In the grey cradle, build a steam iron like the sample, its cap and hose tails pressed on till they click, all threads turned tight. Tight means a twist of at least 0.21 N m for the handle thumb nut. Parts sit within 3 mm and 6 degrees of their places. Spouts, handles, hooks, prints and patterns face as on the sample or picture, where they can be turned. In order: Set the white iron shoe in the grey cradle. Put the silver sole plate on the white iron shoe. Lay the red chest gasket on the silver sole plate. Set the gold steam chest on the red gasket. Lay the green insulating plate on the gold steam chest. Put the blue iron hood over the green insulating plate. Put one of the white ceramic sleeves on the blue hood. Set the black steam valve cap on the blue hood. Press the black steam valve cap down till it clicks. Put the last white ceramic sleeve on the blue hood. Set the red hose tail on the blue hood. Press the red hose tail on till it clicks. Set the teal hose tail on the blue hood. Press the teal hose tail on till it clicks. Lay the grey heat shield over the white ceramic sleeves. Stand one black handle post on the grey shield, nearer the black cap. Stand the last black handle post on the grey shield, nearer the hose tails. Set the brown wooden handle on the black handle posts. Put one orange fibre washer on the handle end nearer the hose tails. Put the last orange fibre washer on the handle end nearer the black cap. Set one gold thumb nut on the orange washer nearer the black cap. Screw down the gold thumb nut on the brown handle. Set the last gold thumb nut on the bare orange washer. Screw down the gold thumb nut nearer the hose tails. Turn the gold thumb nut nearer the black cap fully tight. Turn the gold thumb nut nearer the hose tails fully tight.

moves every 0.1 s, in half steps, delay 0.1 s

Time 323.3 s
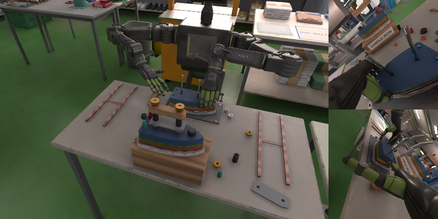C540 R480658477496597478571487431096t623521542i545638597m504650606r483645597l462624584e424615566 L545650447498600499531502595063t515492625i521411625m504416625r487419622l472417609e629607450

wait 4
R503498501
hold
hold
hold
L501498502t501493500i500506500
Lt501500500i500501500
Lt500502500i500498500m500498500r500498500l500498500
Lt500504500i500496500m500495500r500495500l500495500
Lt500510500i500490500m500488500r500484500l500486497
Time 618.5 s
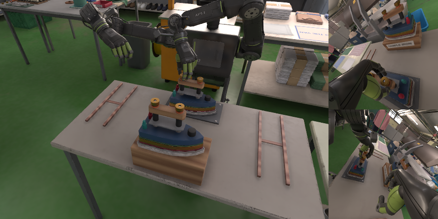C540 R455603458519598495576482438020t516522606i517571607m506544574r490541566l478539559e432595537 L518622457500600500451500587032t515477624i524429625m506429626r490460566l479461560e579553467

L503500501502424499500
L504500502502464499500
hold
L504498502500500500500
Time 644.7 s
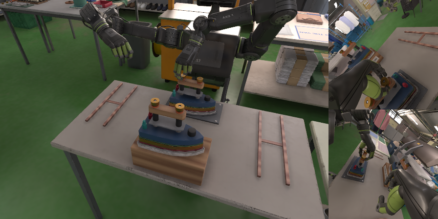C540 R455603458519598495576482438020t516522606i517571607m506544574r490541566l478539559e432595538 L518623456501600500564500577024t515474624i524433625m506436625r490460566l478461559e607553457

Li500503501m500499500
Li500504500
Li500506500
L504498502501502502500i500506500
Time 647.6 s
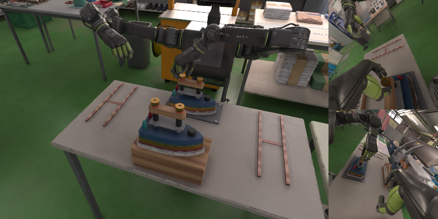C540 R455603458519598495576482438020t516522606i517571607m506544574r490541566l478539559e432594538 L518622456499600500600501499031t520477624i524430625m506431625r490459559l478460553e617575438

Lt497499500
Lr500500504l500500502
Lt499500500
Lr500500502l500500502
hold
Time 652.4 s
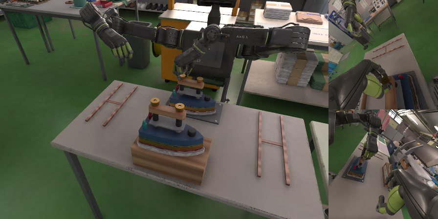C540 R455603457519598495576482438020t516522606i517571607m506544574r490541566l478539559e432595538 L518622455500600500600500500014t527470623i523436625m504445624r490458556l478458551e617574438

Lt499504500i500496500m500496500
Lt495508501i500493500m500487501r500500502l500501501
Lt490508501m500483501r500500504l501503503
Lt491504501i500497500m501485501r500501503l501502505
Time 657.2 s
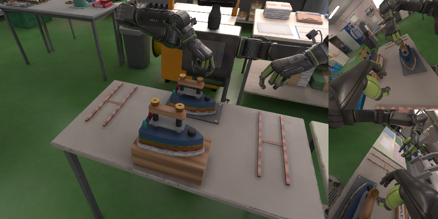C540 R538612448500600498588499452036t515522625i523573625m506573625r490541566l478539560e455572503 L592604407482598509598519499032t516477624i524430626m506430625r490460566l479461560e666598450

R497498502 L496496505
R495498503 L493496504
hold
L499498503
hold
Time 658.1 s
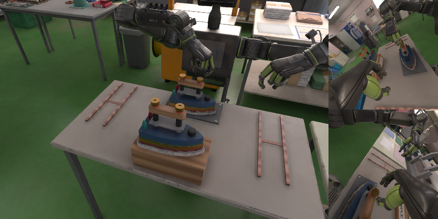C540 R537613448500600498588499452036t515522625i523573625m506573625r490541566l478539560e455573503 L592604408482598509598519499032t516477624i524430626m506430625r490460566l479461560e665598450

R499532503
R499530503
R499526503
R500516504
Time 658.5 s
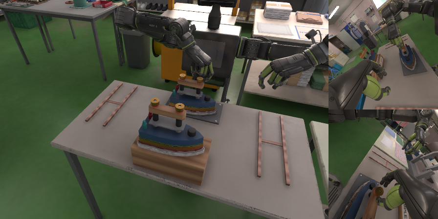C540 R537619448500600498588499452036t515522625i523573625m506573625r490541566l478539560e454575502 L592604408482598509598519499032t516477624i524430626m506430625r490460566l479461560e665598450

R499506503
hold
hold
Rt500504500i500496500m500497500
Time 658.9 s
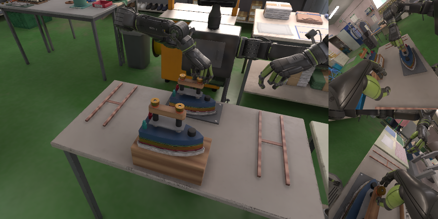C540 R537622448500600498588499452036t515522625i523573625m506573625r490541566l478539560e453576502 L592604408482598509598519499032t516477624i524430626m506430625r490460566l479461560e665598450

Rt500506500i500495500m500495500
Ri500495500m500495500
Rt500505500i500495500m500495500
R499498503500502500500t500505500i500495500m500495500
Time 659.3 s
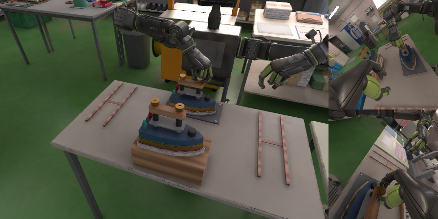C540 R538622448500600498588499452026t515527625i523567626m506568625r490541566l478539560e453576502 L592604408482598509598519499032t516477624i524430626m506430625r490460566l479461560e665598450

Rt500500499i500494500m500495500
Rt500499500i500499500m500495500
Rt500503499i500498499m500500499
Rt502518495i499492497m500495497r500500499l501500499
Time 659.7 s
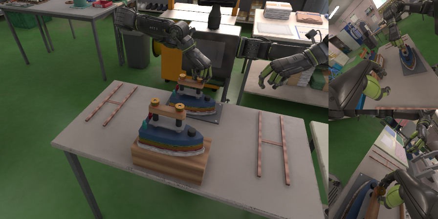C540 R538622448500600499587499451022t515526625i524565626m506563626r490541566l478539560e454576502 L592604408482598509598519499032t516477624i524430626m506430625r490460566l479461560e666598450

R498498504498504501500t503529490i498486495m499490495r500500497l501500497
R498498501498518501500t503528490m499489496e506476515
R499496503499532498500i498485496r500500497l501500497
R499496503499538498500i498485495r500500497l501500498
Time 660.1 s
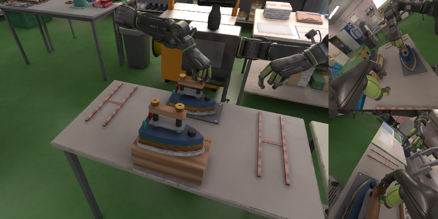C540 R537622448500600498583499444018t514530624i524564625m506562624r490540563l479539557e454574503 L591604408482598509598519499032t516477624i524430626m506430625r490460566l479461560e665598450

R498498501500538500500t505526490l500500498
R498498501500538500500t507528489i497486495m500488495r500500497l500500498e526452524
R498498501500540500500t509531487i496485494m500487494l500500498
R497496502500540500500t511534485i496483494m500485493r500500497l500501498
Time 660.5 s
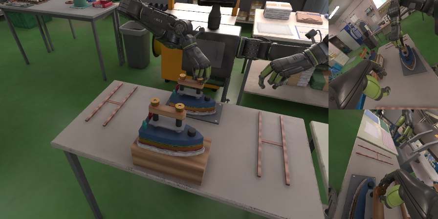C540 R538622448500600498563498423017t509531624i525562625m506563625r490540560l479539554e458565508 L592604408482598509598519499032t516477624i524430626m506430625r490460566l479461560e665598450

R496496500500540500500t513536484m499483492l500501498
R496498500500542500500t515535483i497483493r499501498
R496498500498542501500i496483493l500501499
R496496500498540501500t517535483m499482491l500501499
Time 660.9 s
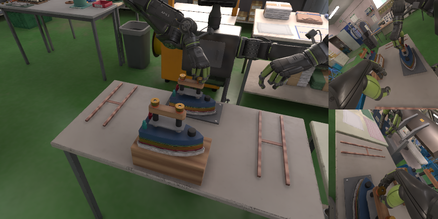C540 R538622448500600498539498408015t508532623i525561625m506563625r490541557l479540552e465556513 L592604408482598509598519499032t516477624i524430626m506430625r490460566l479461560e665598450

R498496501500538500500i495482492m500484492r500501499e547464512
R500496500500524500500t517534484i495479492m500486493l500501499
R501496502500510500500
Rt518535483r500501499
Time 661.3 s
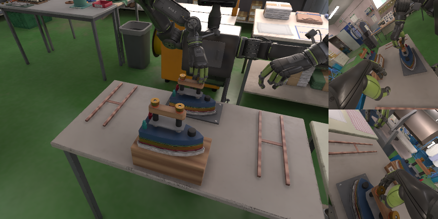C540 R537622448500600498519498402014t508532623i525563625m507560624r490542557l478542551e472550515 L592604408482598509598519499032t516477624i524430626m506430625r490460566l479461560e665598450

hold
Ri497477490m499496498r500501499
Rt511525489i498481493m500502502 L501498502
R505496501t504509497i500493498m500502501
Rt500499500i501501500m501502501
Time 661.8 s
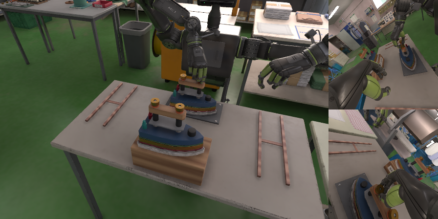C540 R537622448500600498517498402007t513534623i522565626m505549619r490543556l478542551e473549515 L591604408482598509598518499032t516477624i524430626m506430625r490460566l479461560e665598450

Rt500497500i500503500m501504500r500499500
Rt501496500i500505500m501507501
Rt502491500i500508499m501517504r500499502l500498504
Rt503490501i500503500m501522506r500499506l500499503
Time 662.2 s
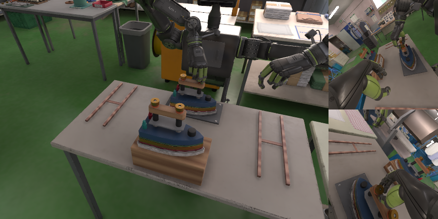C540 R537622448500600498517498402014t512531623i523568626m506551618r490542556l478542551e473549515 L591604408482598509598519499032t516477624i524430626m506430625r490460566l479461560e665598450

Rt502494501i501500500m500523506r500499505l501498506
Rt501499501m499508503l501500503
Rm499499501r500499505l500500503
Rm500495500l500500502
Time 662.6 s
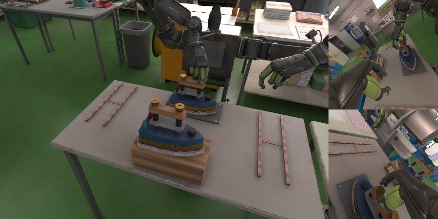C540 R538622448500600498518498402036t514522624i524571626m506575625r490541561l479540556e473549515 L592604408481598509598519499032t516477624i524430626m506430625r490460566l479461560e666598450

Rr500500504
hold
Rl500500501
R504498502
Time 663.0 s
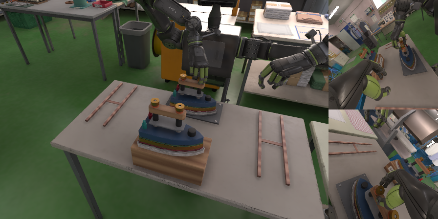C540 R537622448500600498518498402032t515523624i524570626m506571625r490540566l478540558e473549515 L592604408482598509598519499032t516477624i524430626m506430625r490460566l479461560e665598450

R506498503500494500500
R505498504500466500500l501499501
R501498502500436500500
R496500500500424500500e425574467
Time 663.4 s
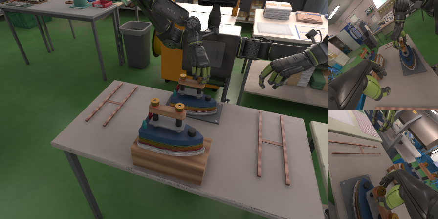C540 R539622449500600498534498406032t515523624i524570626m506570625r490540566l479539559e470552514 L592604408481598509598519499032t516477624i524430626m506430625r490460566l479461560e665598450

R496500500500422500500
R501498502500420500500
R501498502500424500500e469578455
R499498503500452500500
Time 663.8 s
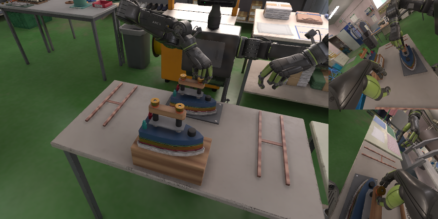C540 R538622448500600498580499440032t515523624i524570626m506570625r490540566l479539560e456569505 L591604408482598509598519499032t516477624i524430626m506430625r490460566l479461560e665598450

hold
hold
hold
Rt500505500i500494500m500495500
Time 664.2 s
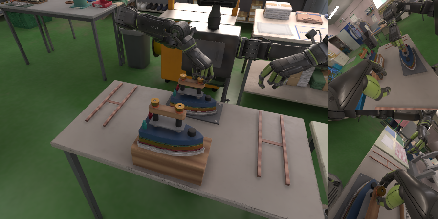C540 R538622448500600498588499452032t515523624i524570626m506570625r490540566l479539560e454575502 L592604408482598509598519499032t516477624i524430626m506430625r490460566l479461560e665598450

hold
Rt500505500i500494500m500495500
Rt500505500i500494500m500495500
Rt501500500i500499500m500495500
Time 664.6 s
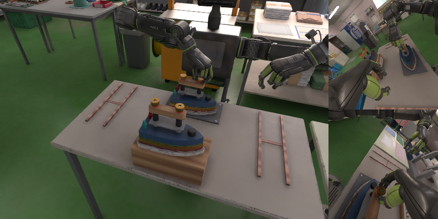C540 R538622448500600498587499451023t515527625i524565626m506566625r490540566l479539560e454575502 L592604408482598509598519499032t516477624i524430626m506430625r490460566l479461560e665598450

Rt501507498i499495498m500497498
R498500501500502500500t502522493i498489496m499491496r500500497l500500498
Rt503528490i498486495m499488494
Rr500500497l501500497
R498498501500504500500t503527490i497486495m500488495r500500497
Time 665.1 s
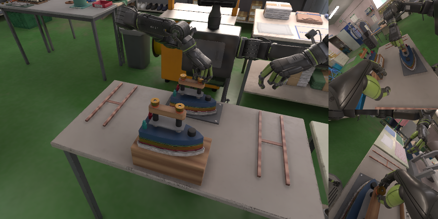C540 R538622448500600499587499451019t515529624i524563625m506563625r490540564l479539558e454574502 L591604408482598509598519499032t516477624i524430626m506430625r490460566l479461560e665598450

R499498503500518500500r500500497l501501497
R499498503497530499500r500500497
R498498501497538499500t504530487i497484494m499487494r500500497l500500498
R497498499500540500500t505527489i497486495m499489495r500500497l500500498
